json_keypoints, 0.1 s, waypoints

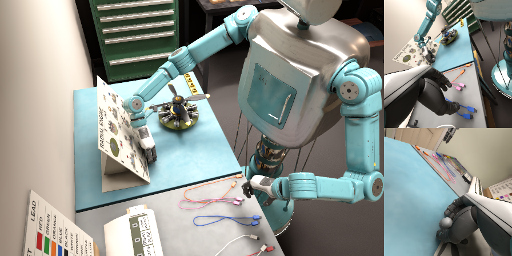R 552 -189 15, 0 3 -100, 20 98 3, 40, tips 15 20 124, 21 75 125, 5 74 125. L 371 240 113, 0 0 -100, -26 97 0, 40, tips 15 -19 124, 21 -74 126, 4 -74 125. Base. Camera 844 521 962, -40 -57 -72, -83 56 2
{"right": {"points": [551.3, -192.4, 135.4, 546.0, -218.2, 14.6, 557.7, -159.7, 16.3], "thumb": [14.9, 19.6, 124.3], "index": [21.5, 74.7, 125.2], "middle": [4.5, 73.9, 125.0]}, "left": {"points": [371.6, 240.1, 233.2, 363.6, 269.3, 113.2, 379.0, 211.3, 113.1], "thumb": [14.9, -19.0, 124.2], "index": [21.2, -73.7, 125.6], "middle": [3.6, -74.4, 125.2]}, "base": [0.0, 0.0, 0.000]}

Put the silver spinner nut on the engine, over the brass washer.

{"right": {"points": [551.1, -192.5, 134.9, 546.8, -213.3, 14.2, 556.5, -164.9, 15.6], "thumb": [14.9, 25.6, 124.3], "index": [21.5, 70.7, 125.1], "middle": [4.5, 68.9, 125.0]}, "left": {"points": [371.7, 240.1, 233.0, 363.6, 269.3, 113.1, 379.1, 211.3, 113.0], "thumb": [14.7, -19.2, 124.5], "index": [21.1, -74.0, 125.6], "middle": [3.6, -74.5, 125.2]}, "base": [-0.1, 0.0, 0.000]}
